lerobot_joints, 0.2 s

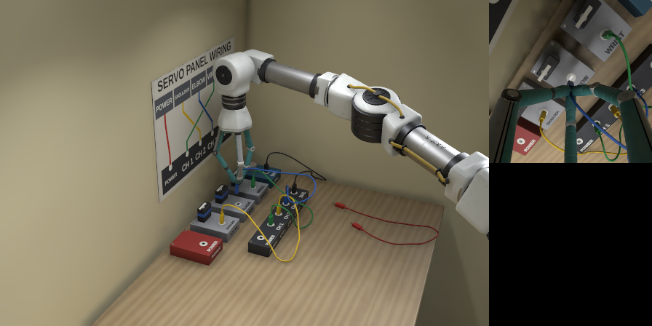R joints -57 132 63 28 -74 97 -19, 696 -579 866, -4 1 -100, -100 7 4, 0, tips 0 -6 199, 6 5 199, -4 3 198. Torso joints 168. Base. Camera 394 702 1587, 19 -87 -46, -98 -22 1
{"j1.pos": -57.2, "j2.pos": 131.7, "j3.pos": 62.9, "j4.pos": 27.6, "j5.pos": -73.6, "j6.pos": 96.5, "j7.pos": -18.9, "grip.pos": 0, "thumb_x.pos": 0.0, "thumb_y.pos": -6.0, "thumb_z.pos": 199.0, "index_x.pos": 5.8, "index_y.pos": 4.9, "index_z.pos": 199.0, "middle_x.pos": -4.4, "middle_y.pos": 3.1, "middle_z.pos": 198.4, "t1.pos": 167.8, "forward.pos": 0.0, "left.pos": 0.0, "turn_left.pos": 0.0}

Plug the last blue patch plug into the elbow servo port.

{"j1.pos": -58.6, "j2.pos": 130.8, "j3.pos": 63.0, "j4.pos": 29.2, "j5.pos": -73.2, "j6.pos": 94.5, "j7.pos": -18.2, "grip.pos": 0, "thumb_x.pos": 0.0, "thumb_y.pos": 6.1, "thumb_z.pos": 194.2, "index_x.pos": -4.7, "index_y.pos": -3.6, "index_z.pos": 194.0, "middle_x.pos": 2.1, "middle_y.pos": -0.3, "middle_z.pos": 195.9, "t1.pos": 168.2, "forward.pos": 0.1, "left.pos": -0.1, "turn_left.pos": 0.0}
